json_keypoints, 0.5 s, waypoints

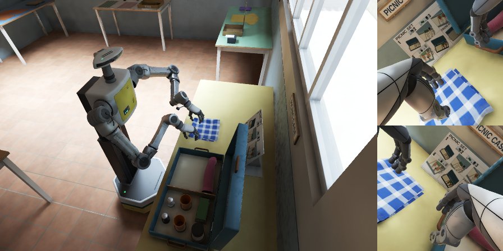R 545 42 131, 8 1 -100, 97 21 8, 50, tips 13 18 134, 25 84 135, 6 84 135, -11 85 131. L 540 219 129, 8 -1 -100, -99 14 -8, 49, tips 13 -18 134, 25 -84 135, 6 -84 135, -11 -85 131. Base. Camera 856 -967 1326, -22 67 -71, 96 26 -5
{"right": {"points": [535.0, 40.7, 250.3, 510.7, 34.8, 127.9, 578.8, 49.3, 133.6], "thumb": [13.2, 17.6, 134.1], "index": [24.9, 83.6, 135.5], "middle": [6.5, 83.9, 134.9], "ring": [-11.4, 84.5, 131.5]}, "left": {"points": [531.0, 220.1, 248.7, 505.9, 223.7, 126.4, 574.3, 214.3, 131.7], "thumb": [13.3, -18.3, 133.9], "index": [24.6, -83.9, 135.4], "middle": [6.2, -83.5, 135.1], "ring": [-10.9, -84.6, 131.3]}, "base": [0.0, 0.0, 0.000]}

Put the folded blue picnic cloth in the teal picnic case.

{"right": {"points": [497.5, 170.9, 170.8, 466.8, 163.8, 49.8, 535.3, 179.1, 52.0], "thumb": [13.0, 17.2, 134.2], "index": [24.9, 83.8, 135.5], "middle": [6.5, 84.3, 135.7], "ring": [-11.4, 84.4, 131.4]}, "left": {"points": [491.8, 349.9, 169.1, 460.6, 354.1, 48.2, 529.5, 344.7, 50.1], "thumb": [13.1, -18.0, 133.9], "index": [24.7, -84.1, 135.4], "middle": [6.3, -82.7, 134.7], "ring": [-11.0, -84.5, 131.3]}, "base": [-0.1, 0.0, 0.000]}
